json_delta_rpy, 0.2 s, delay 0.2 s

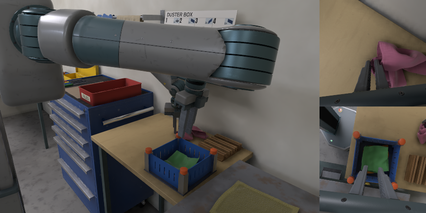R 482 -272 1038, -3 18 -98, 99 16 0, 29. L 680 9 868, 17 18 -97, 75 -66 0, 11. Base. Camera -32 -847 1428, 54 77 -36, 82 -57 1

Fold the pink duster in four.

{"right": {"position": {"x": 0.7, "y": 0.4, "z": 1.6}, "rotation": {"roll": 0.3, "pitch": 0.1, "yaw": 0.0}}, "left": {"position": {"x": -0.7, "y": 0.7, "z": 5.0}, "rotation": {"roll": -0.1, "pitch": 0.2, "yaw": 0.0}, "grip": 0.04}}
